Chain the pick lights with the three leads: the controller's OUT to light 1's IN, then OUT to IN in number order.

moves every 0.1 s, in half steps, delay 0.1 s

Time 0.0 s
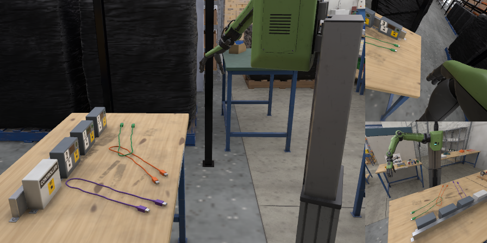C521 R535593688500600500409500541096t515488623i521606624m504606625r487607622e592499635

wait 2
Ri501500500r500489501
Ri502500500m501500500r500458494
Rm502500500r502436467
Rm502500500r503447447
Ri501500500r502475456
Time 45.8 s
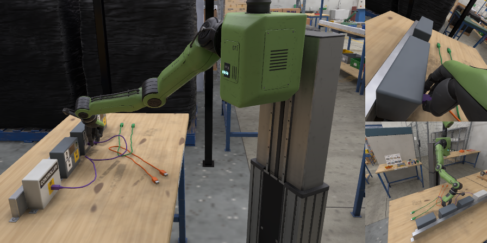C521 R397650595483599500526504596007t508540623i524561626m504562626r490542556e470587562

R455490484
hold
R455488488
R455488493
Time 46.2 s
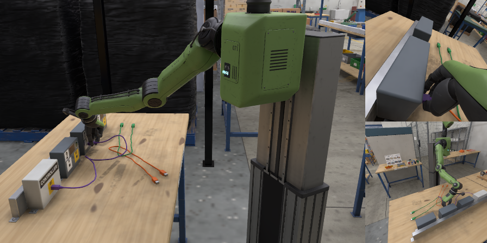C521 R397650595483599500526504596007t508540623i524561626m503563626r490542556e470587562

R457488496
R457490496
R455494493
R456492491
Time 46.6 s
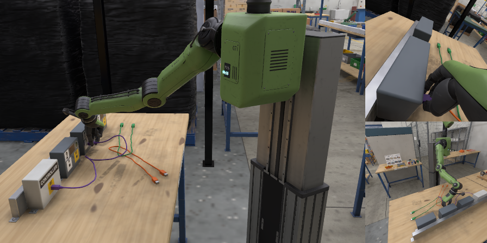C521 R397650595483599500526504596007t507540623i524561626m503563626r490542556e470587562

R455490488
hold
hold
R467492491500496506500t505513495i499491497m501490496
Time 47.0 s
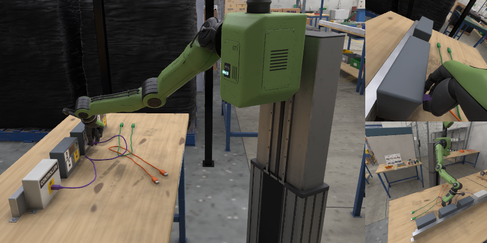C521 R397650595483599500526504596007t507540623i524561626m503563626r490542556e470587562

R481494494501496503500t499500500i500499500m500499500
R493498497504496500500t500498500i500501500m500501500
R504500500505498498500t500497500i499502500m500502500
R507500503t501496500i499503499m501503499
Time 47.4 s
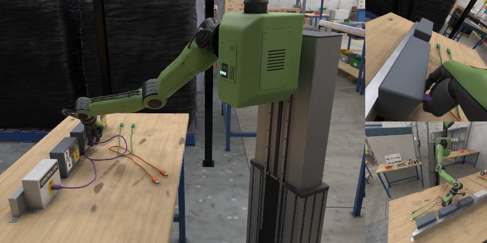C521 R397650594484599503526501597011t507538623i524564627m502566627r490542556e472588563

R505500504t502490501i499506499m501506499r500499502
R506500502501500498500t505490501i500505499m502505499r500499505
R506500500t508503501i500494499m503494499r500498510
R506500500503500499500t506505501i500494500m503494499
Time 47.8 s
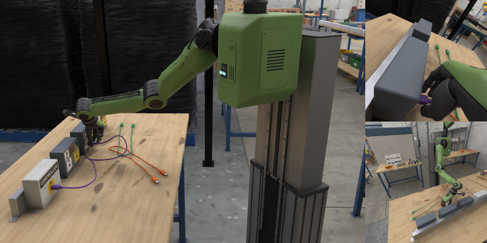C521 R399650595485599504526500597025t510529624i524569626m504571626r490541559e472589564

R507500499t503505500
Rt501499500i500495500m501495500
R501500498i500495500m500495500
Ri500494500m500495500
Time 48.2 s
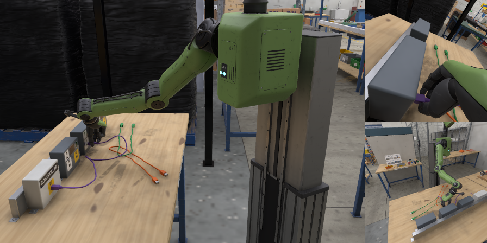C521 R400650595485599505526499597013t515532625i524560626m507561625r490540566e474589565

Ri500499500m500495500
R499498497m500495500
R497498497i500501499m500497500
R493498497497498501500t501512497i499492498m499496498r500500499
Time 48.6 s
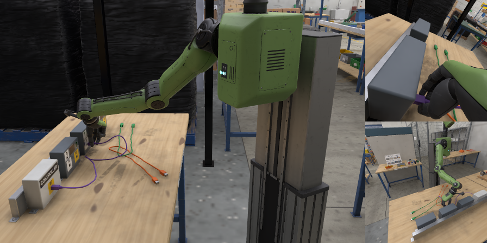C521 R400650595485599504526500597012t515531625i524559626m507557626r490540566e474589565

R487498495t503523492i498487496m499492495r500500497
R483498495497500503500t504530488i497484495m499488493
R478496496496500505500t505527489i497484494m499487493r500500497
R474496494497498507500t507527489m499486493r500500497
